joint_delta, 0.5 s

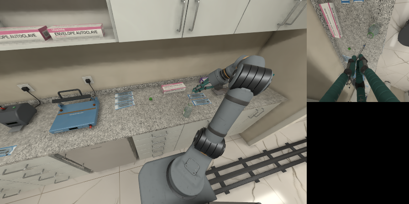R joints 59 -11 18 90 11 89 142, 505 -285 314, 43 39 -82, -59 -56 -58, 10. Torso joints 856. Camera 18 149 791, 67 -17 -72, -24 -97 0

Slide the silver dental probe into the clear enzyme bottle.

R509510522471486522498497
